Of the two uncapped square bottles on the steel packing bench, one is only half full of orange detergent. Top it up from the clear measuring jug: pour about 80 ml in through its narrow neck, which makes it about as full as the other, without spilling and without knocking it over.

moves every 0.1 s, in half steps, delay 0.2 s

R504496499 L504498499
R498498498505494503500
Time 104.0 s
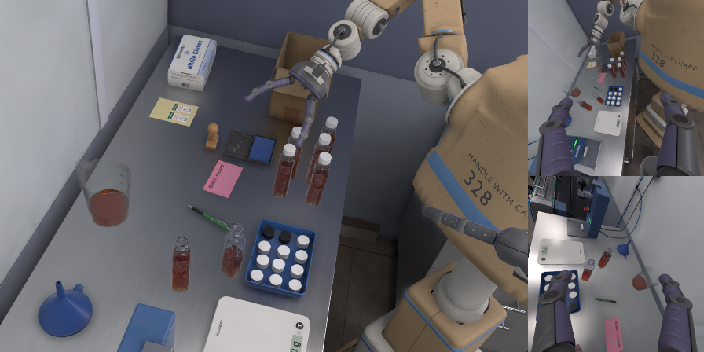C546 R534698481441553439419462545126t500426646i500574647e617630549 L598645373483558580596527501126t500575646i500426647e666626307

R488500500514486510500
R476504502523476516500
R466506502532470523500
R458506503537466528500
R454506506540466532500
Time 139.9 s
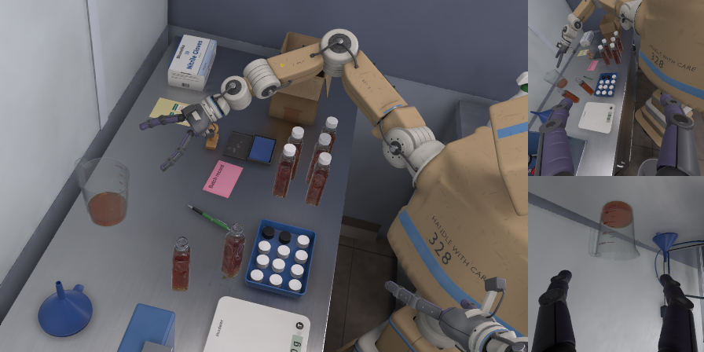C546 R467741496421547459546500411126t500425646i500575646e574690541 L598693373483558580596526501126t500575646i500426647e655682308

hold
hold
hold
hold
hold
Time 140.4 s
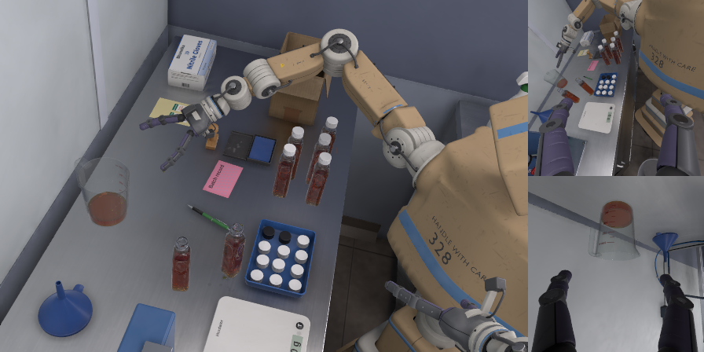C546 R467741496421547459546500411126t500425646i500575646e574690541 L598693373483558580596526501126t500575646i500426647e655682308

done
